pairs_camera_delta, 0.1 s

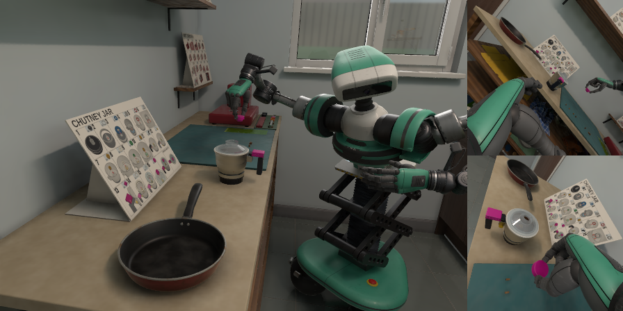R 22 -156 1233, -2 95 32, -63 23 -74, 15, tips 15 26 124, 15 66 125, 6 45 63, -10 43 56, -22 42 51. L 449 35 1001, -54 -24 80, 84 -17 52, 96, tips 15 22 118, 21 -115 119, 4 -116 120, -13 -116 117, -28 -112 96. Base. Camera 1244, 3 -95 -32

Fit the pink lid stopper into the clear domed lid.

R: position x=+0 y=+0 z=+0 grip=-15 thumb thumb_x=+3 thumb_y=+29 thumb_z=-10 index index_x=+4 index_y=-28 index_z=-11 middle middle_x=+0 middle_y=+0 middle_z=+0 ring ring_x=+0 ring_y=+0 ring_z=+0 little little_x=+0 little_y=+0 little_z=+0 | L: position x=+0 y=+0 z=+0 thumb thumb_x=+0 thumb_y=+0 thumb_z=+0 index index_x=+1 index_y=+1 index_z=+0 middle middle_x=+0 middle_y=+0 middle_z=+0 ring ring_x=+0 ring_y=+0 ring_z=+0 little little_x=+0 little_y=+0 little_z=+0 | base forward=+0 left=+0 turn_left=+0.0
